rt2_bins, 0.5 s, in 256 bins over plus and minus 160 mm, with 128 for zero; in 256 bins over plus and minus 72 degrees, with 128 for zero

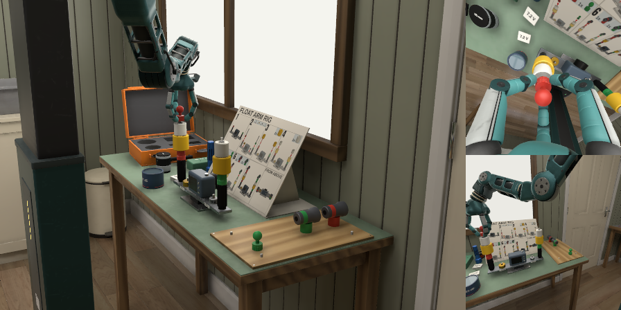R 387 414 251, 0 -1 -100, -6 -100 1, 27, tips 0 -22 152, 18 11 152, -19 11 152. Base. Camera -345 -1297 635, 46 85 -27, 88 -48 0

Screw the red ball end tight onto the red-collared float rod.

0 128 128 128 128 128 231 206 128 128 128 129 128 127 128 128 128 128 128 128
